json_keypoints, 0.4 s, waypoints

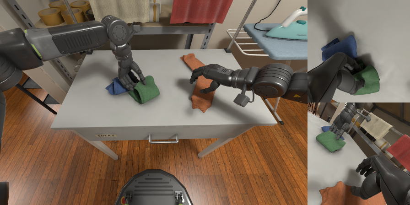R 497 -184 879, 28 27 -92, 65 65 39, 40, tips 15 19 125, 21 74 125, 4 75 125, -13 75 122, -27 77 109. L 525 51 864, -35 -63 -70, -34 -61 72, 17, tips 15 -30 124, 21 -62 127, 3 -62 126, -13 -64 123, -29 -66 110. Base. Head 0 46. Camera 155 -1 1251, 57 0 -82, 0 -100 0
{"right": {"points": [464.2, -216.7, 989.1, 477.7, -203.5, 866.8, 516.9, -164.0, 890.3], "thumb": [14.8, 19.0, 124.5], "index": [21.2, 74.4, 125.4], "middle": [3.9, 74.6, 125.0], "ring": [-12.6, 74.7, 121.7], "little": [-27.4, 76.9, 109.5]}, "left": {"points": [566.9, 126.0, 947.5, 519.0, 39.5, 877.0, 531.6, 62.3, 850.3], "thumb": [14.8, -30.2, 124.2], "index": [20.7, -62.4, 127.1], "middle": [3.0, -62.5, 125.9], "ring": [-13.4, -64.3, 122.9], "little": [-29.2, -66.0, 110.4]}, "base": [0.0, 0.0, 0.000], "head": [-0.001, 0.797]}

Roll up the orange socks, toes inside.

{"right": {"points": [464.1, -216.9, 989.1, 477.7, -203.6, 866.8, 516.9, -164.1, 890.4], "thumb": [14.6, 19.5, 124.0], "index": [21.1, 74.7, 125.0], "middle": [3.9, 74.7, 125.1], "ring": [-12.2, 75.2, 121.4], "little": [-27.0, 77.2, 109.4]}, "left": {"points": [561.4, 115.2, 966.0, 516.7, 35.6, 882.4, 541.3, 80.4, 848.9], "thumb": [14.8, -18.7, 124.3], "index": [20.7, -75.1, 125.5], "middle": [4.4, -74.8, 125.6], "ring": [-11.9, -74.4, 122.3], "little": [-27.3, -77.0, 109.0]}}
